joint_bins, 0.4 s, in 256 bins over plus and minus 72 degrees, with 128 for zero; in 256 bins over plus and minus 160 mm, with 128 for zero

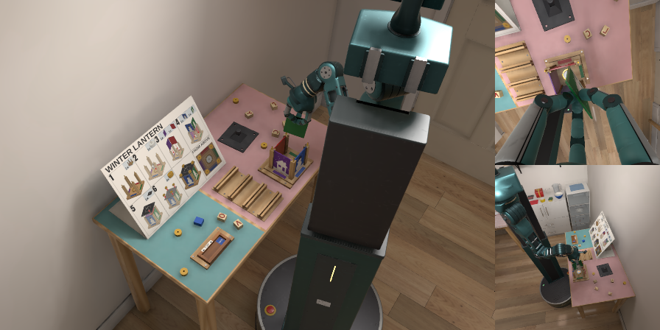R joints -37 1 129 42 -108 118, 282 242 240, 11 9 -99, 47 -88 -2, 0, tips 0 -7 151, 9 5 152, -6 3 151. Torso joints 812. Base. Camera -913 43 1469, 60 19 -78, 31 -95 1

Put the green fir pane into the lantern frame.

127 130 120 117 137 144 13 128 128 128 128 128 128 128 128 128 128 128 128 128
